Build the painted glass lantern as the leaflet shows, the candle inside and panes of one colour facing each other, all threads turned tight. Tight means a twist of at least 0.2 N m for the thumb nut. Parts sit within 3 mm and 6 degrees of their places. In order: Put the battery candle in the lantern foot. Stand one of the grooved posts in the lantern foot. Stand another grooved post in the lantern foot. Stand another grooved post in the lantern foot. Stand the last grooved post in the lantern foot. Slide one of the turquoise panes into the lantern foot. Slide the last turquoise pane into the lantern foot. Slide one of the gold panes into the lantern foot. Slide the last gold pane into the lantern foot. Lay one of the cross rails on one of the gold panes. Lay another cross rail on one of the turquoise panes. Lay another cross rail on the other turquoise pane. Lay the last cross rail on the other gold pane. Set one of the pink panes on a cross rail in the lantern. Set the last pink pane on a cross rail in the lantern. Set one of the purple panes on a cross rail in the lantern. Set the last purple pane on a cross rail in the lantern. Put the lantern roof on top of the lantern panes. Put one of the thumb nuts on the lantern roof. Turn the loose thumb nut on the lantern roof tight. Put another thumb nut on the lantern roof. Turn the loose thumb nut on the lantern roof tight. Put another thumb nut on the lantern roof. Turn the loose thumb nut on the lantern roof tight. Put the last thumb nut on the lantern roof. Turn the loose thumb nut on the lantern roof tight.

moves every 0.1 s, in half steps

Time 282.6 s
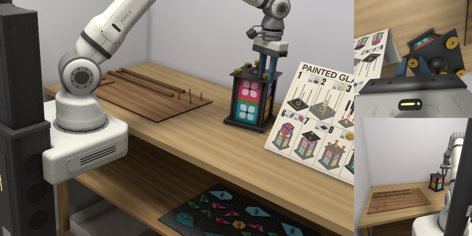C523 R579608600500600499444500583034e495518574

R500500500
hold
hold
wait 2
R500500500500454500500
R500500500500406500500
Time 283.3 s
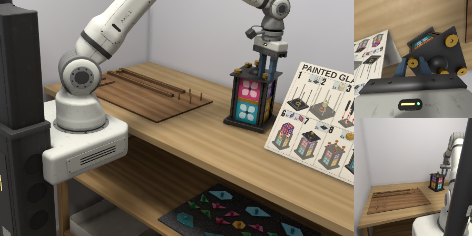C523 R580608600500600499439500579033e495518574

R500498500500380500500
R500498500500380500500
R500498500501378501500
R500500500501378501500
R501500499500378500500
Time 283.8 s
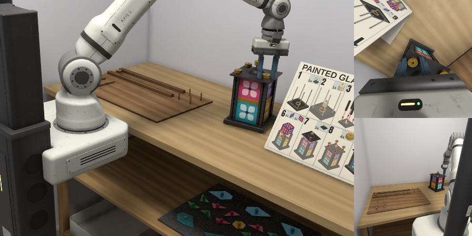C523 R580608600499600500401499486033e495518574

R500500500501378499500
R500498500500378500500
R499500499500378500500
R500500500500378500500
R500500500500378500500
